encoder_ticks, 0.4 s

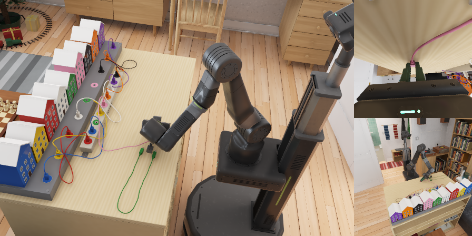R joints -34 37 105 -42 75 -32, 456 32 884, 2 -77 -64, 100 2 0, 12. Torso joints 362. Base. Camera 299 1066 1962, 6 -71 -70, -99 -15 7
1666,2472,3238,1570,2905,1679,12,362,0,0,2048

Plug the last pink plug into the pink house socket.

1690,2387,3206,1555,2963,1624,0,363,0,0,2048
